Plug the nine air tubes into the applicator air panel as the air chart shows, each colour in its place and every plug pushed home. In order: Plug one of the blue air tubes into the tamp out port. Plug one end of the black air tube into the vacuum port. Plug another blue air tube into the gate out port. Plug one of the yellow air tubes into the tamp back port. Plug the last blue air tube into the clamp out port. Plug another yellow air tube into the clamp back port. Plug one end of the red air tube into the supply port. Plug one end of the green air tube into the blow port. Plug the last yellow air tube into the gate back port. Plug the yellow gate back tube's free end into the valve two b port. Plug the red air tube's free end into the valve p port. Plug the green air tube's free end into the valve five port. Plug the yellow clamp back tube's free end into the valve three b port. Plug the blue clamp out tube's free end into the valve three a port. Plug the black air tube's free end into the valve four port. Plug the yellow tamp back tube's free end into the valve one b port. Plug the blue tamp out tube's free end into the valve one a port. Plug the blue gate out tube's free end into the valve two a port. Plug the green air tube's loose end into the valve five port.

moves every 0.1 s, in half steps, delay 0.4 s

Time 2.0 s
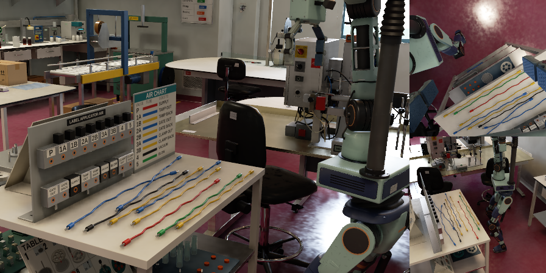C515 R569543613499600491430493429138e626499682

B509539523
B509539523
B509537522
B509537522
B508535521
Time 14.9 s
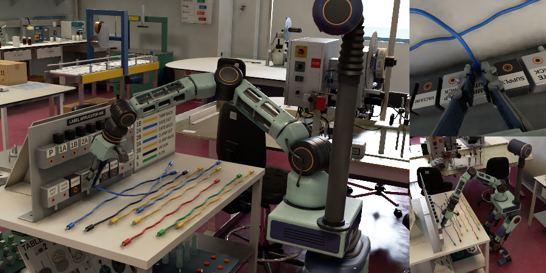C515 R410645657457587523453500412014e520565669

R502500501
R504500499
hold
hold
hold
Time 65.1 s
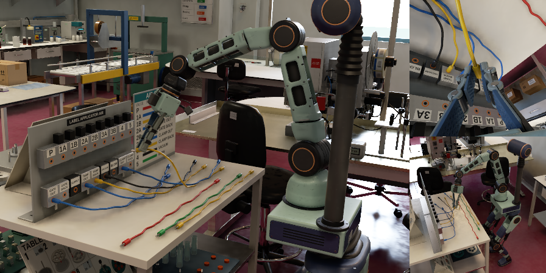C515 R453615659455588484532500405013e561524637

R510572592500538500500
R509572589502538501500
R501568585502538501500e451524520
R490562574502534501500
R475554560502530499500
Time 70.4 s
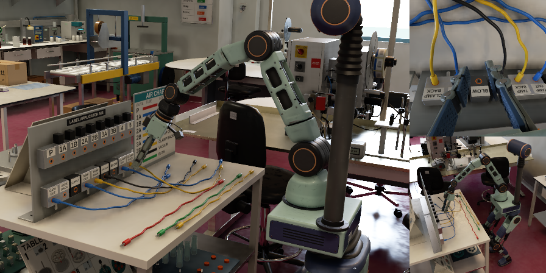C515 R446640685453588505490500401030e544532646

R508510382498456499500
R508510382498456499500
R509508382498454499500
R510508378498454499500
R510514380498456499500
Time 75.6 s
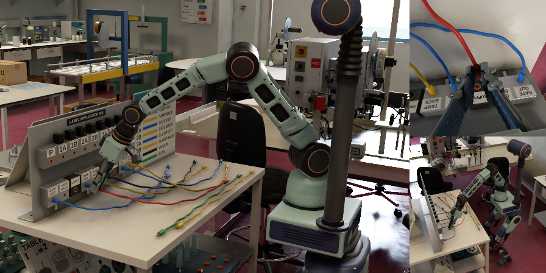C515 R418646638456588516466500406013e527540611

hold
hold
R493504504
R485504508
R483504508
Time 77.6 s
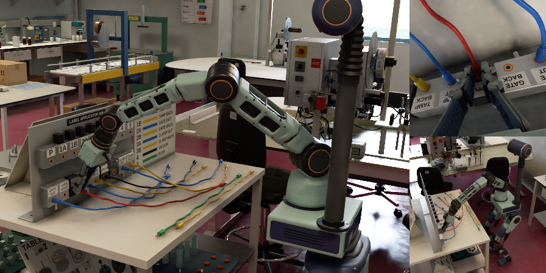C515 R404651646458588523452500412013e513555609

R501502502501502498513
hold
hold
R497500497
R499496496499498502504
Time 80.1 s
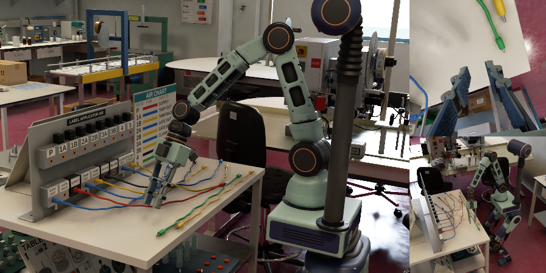C515 R468648614469588464577501437030e554526637

hold
hold
R496518493
R494536484
R494540484
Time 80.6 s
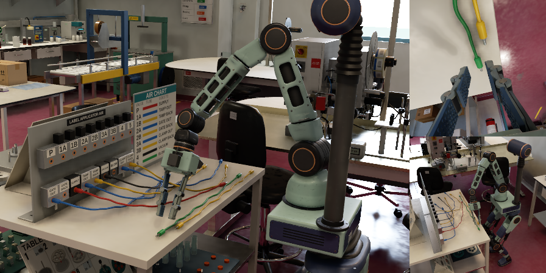C515 R476653610477588459588500452030e553527639

R495532488
R495526488
R493524488
R496516493
hold
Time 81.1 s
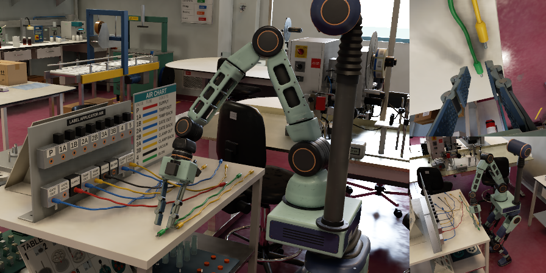C515 R475660607478588458588500452030e547529641

R499506498500500500470
hold
hold
hold
hold
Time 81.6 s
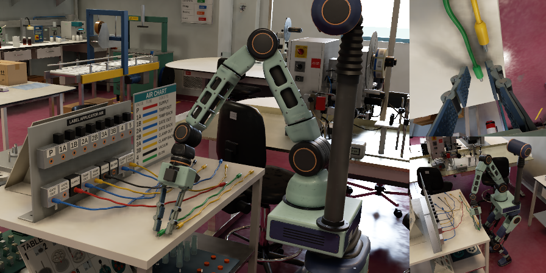C515 R474663606478588458588500452030e543531643

hold
R498504501
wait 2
R499480504
R503454511
R520440539
R535446568500502500500
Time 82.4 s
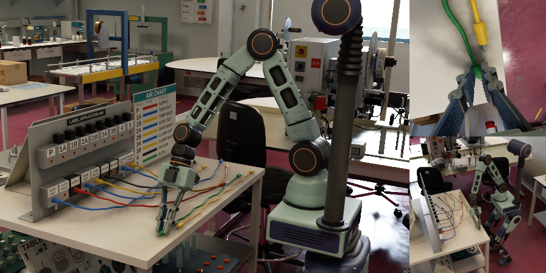C515 R474663605478588458588500452013e543532643

R547472592498504499500
R554498604499504498500
R552508612501508498500
R545508616501514498500
R522502618501526498500
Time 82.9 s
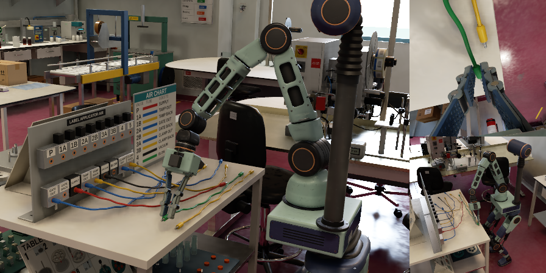C515 R477653611477588459588501452013e555526639

R492498614501540498500
R460492593502550499500
R436486574502556501500
R424482558502558501500
R421482553502558501500
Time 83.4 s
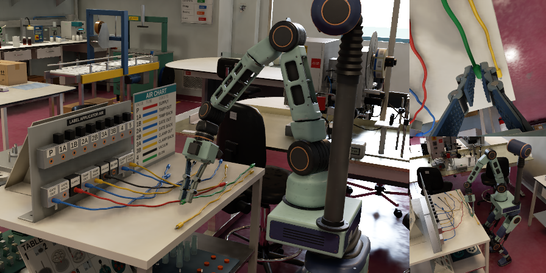C515 R490652643472588461580500441013e562525644

R422482551501558502500
R419480553501560502500
R420480551501558502500
R420482551501558502500
R420488549501556502500
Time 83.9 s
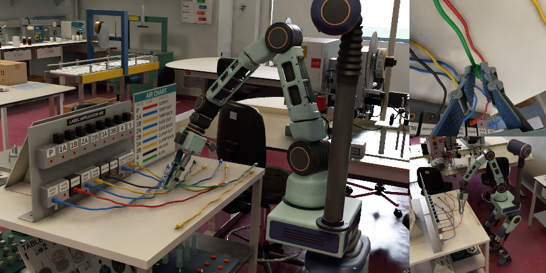C515 R474649664458588480542499409013e559526646

R421494547502556501500
R429506541502550501500e423530456
R435516534501544502500
R445522526501536502500
R459522522502528501500
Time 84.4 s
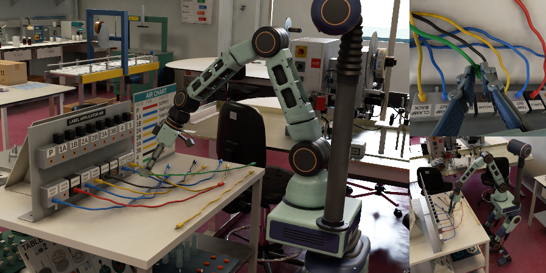C515 R452645678453588505488499401013e548529642

R476514512502516501500
hold
hold
hold
hold
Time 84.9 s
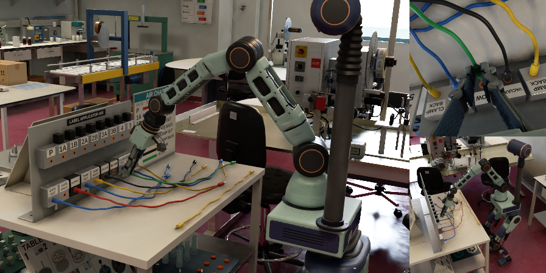C515 R437649688459588522453500412013e529538633

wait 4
R493500502
R488500507
R485500508
R483498508
R483500510
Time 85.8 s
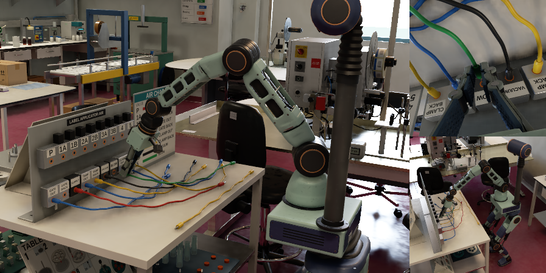C515 R436650688459588523451500413013e527539632

R478500511
R476500512501502502500
R473500513503502505500
R475498514504500507500
R472498517504500509500
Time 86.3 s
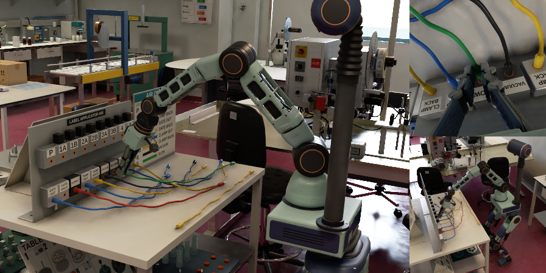C515 R432650690459588523451500413013e525542633

R475498514
hold
R490498506501500502500
R499496504500500500500
R502496501500502500500
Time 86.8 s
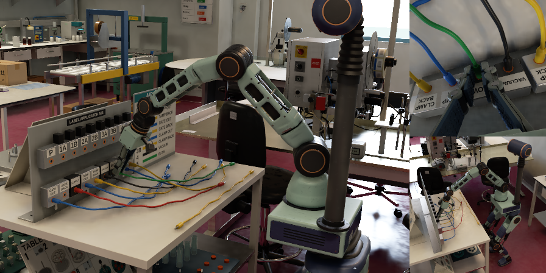C515 R428650692458588523450500413014e522544634

R504498499
hold
R504498499500500500500
hold
hold
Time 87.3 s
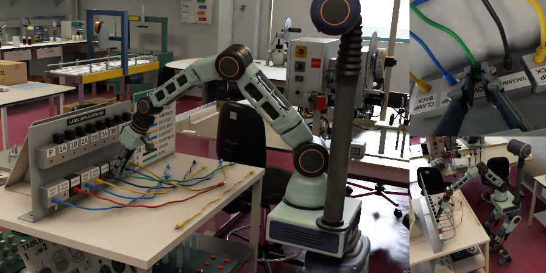C515 R428650692459588523451500413013e523544634

R500498500500500500500
hold
hold
hold
R502500501500500500513
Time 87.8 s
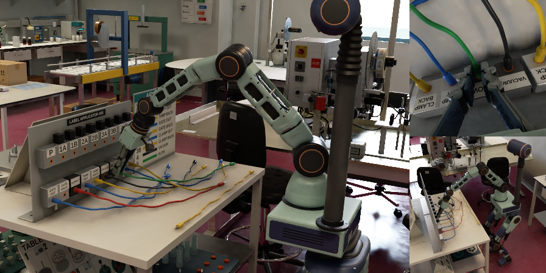C515 R428650692458588523451500413013e523543634

hold
hold
R501500498
R505492495500498500504
R517474490500494500500
R533460478501484498500
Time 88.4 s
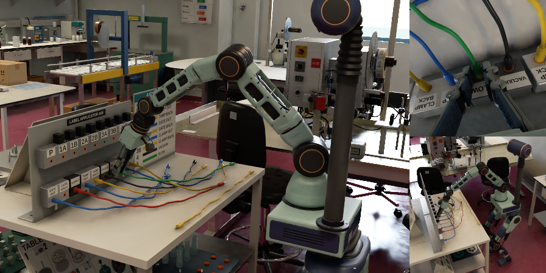C515 R429650692458588523451500413024e523544635

R553462452501466498500
R565474429500452500500
R572486420498446499500
R570494418499444498500
R571500416499442498500
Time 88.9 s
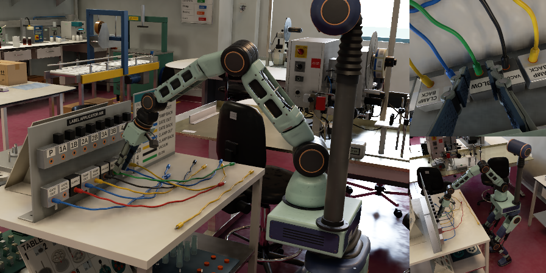C515 R432645689457588521456500410030e528539634

R571504414499442498500
R574508412498442499500
R573510414498444499500
R573510414499442498500
R571512416499442498500
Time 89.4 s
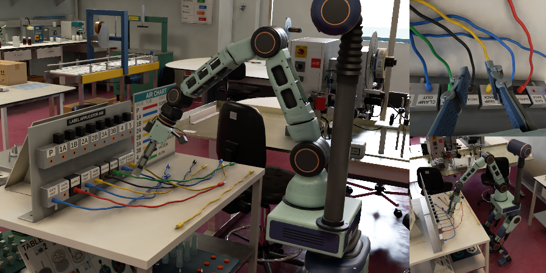C515 R450641668453588499503501400030e550528639

R571516416499444498500
R573522416499444498500
R572532418499444498500
R563540428499450498500
R548538445499462498500
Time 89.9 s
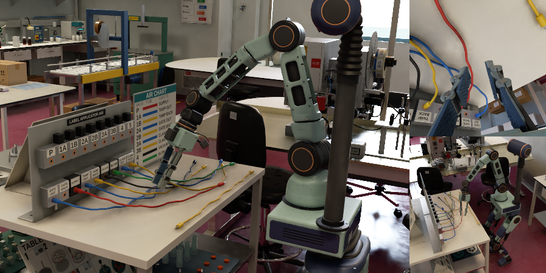C515 R470643645460588476553501415030e561524637

R533528463498474499500
R515512483
hold
hold
hold
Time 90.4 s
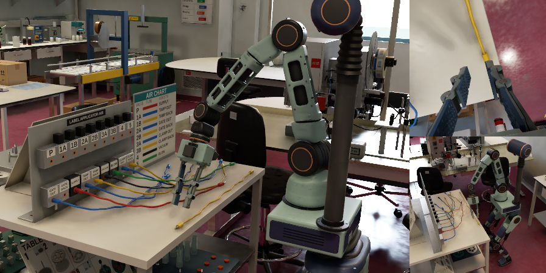C515 R487651625476588460586500448030e562524637

hold
R495520495
R492538490
R493540488
R493530488
R495526488
